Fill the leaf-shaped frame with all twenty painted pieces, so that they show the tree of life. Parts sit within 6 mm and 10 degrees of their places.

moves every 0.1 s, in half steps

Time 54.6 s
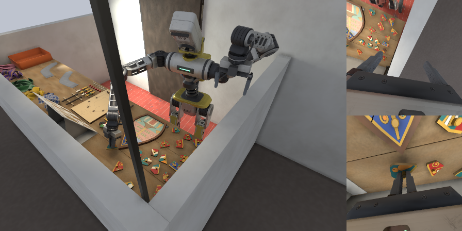C541 R405723435483595475582500443011e415641512 L559608414500600500587500452110e607579462

R591486568502456499500
R599494571500450500500
R603500574500448500500
R603502576502448499500
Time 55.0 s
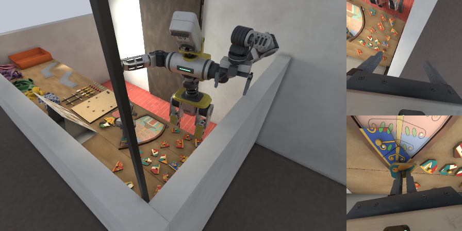C541 R426722450492595471597501476011e408635525 L559608414500600500587500452110e607579462

R603502576502448499500
R604502578500448500500e488494529
R604500578500448500500e495490519
R604500578502450499500
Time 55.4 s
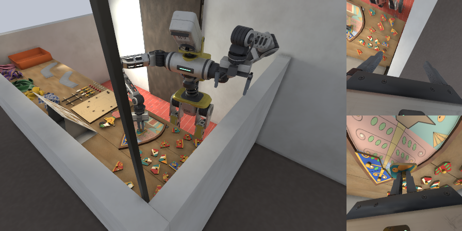C541 R448722467503595470599501513011e405634531 L559608414500600500587500452110e607579462

R602500577502450499500
R602502578502448499500
R596502574500452500500
R584504565500458500500
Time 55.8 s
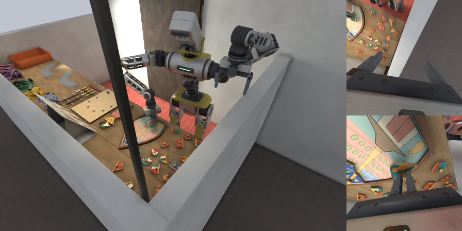C541 R469722483513596474588501547011e406636530 L559608414500600500587500452110e607579462

R564510549502468499500
R538518528502482499500
R516520513499492498500
R503518503
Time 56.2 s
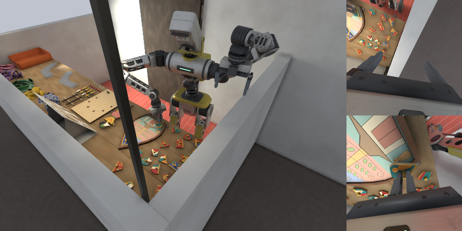C541 R476725488517595476581500558011e407640526 L559608414500600500587500452110e607579462

R498512501500500500500
R499506498
R500502500
hold
hold
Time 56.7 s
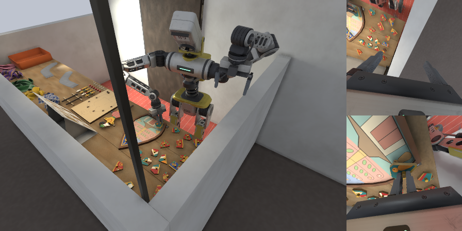C541 R476727488517596476581500558011e407641526 L559608414500600500587500452110e607579462

R497508499
R497516499
R497524499
R500526500
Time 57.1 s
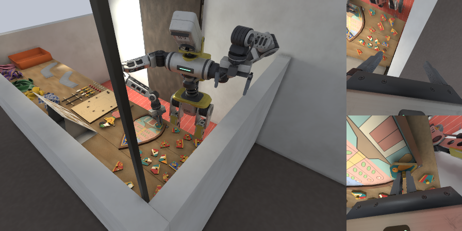C541 R475730488517596476581500558011e408643526 L559608414500600500587500452110e607579462

R503522501e500524504
R506514500e502524504
Re502516504
hold
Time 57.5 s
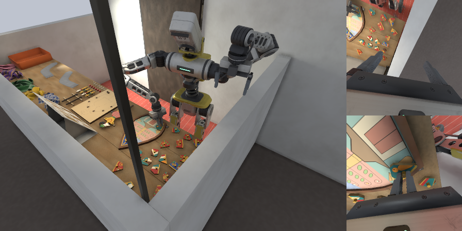C541 R476733488517596476581500558011e408647527 L559608414500600500587500452110e607579462

hold
R500500500500498500517
hold
R500500500500500500500
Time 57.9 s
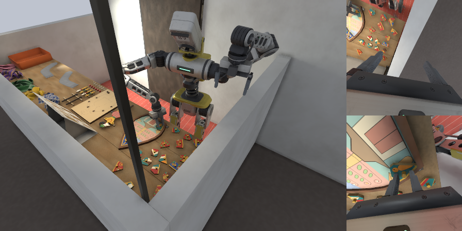C541 R476733488517596476581500559028e408647527 L559608414500600500587500452110e607579462

hold
R500498500
R500484500
R498468496500504500500
R498458479503522503500
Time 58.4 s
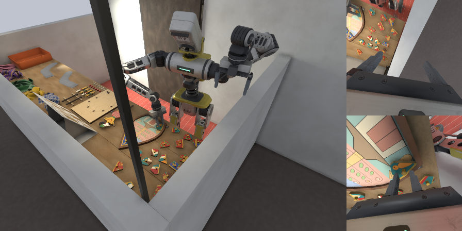C541 R476730488517596476582500558028e408645527 L559608414500600500587500452110e607579462

R496456460509542505510
R495470448513554505500
R493486442513560505500
R493496442514562503500
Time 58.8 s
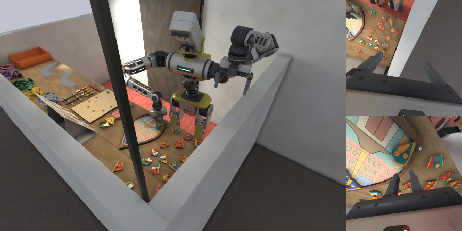C541 R475723478505598480597500524028e412643518 L559608414500600500587500452110e607579462

R496498443513562501500
R496500443513562499500
R498500444514562498500
R498500444514562496500
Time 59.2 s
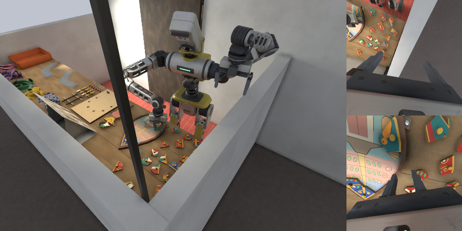C541 R474723466498599490598500478038e418646509 L559608414500600500587500452110e607579462

R498500442513562495500
R498502442512562493500
R500500444510562494500
R502500443510562492500
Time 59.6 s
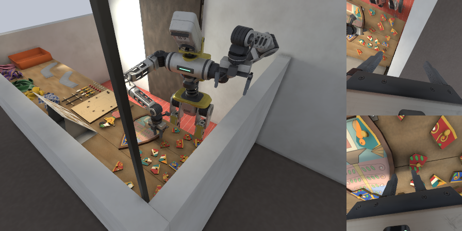C541 R474723454500600500578500437038e424649502 L559608414500600500587500452110e607579462

R501500441509562490500
R501500441508562488500
R501500441506560489500
R501500441504560488500
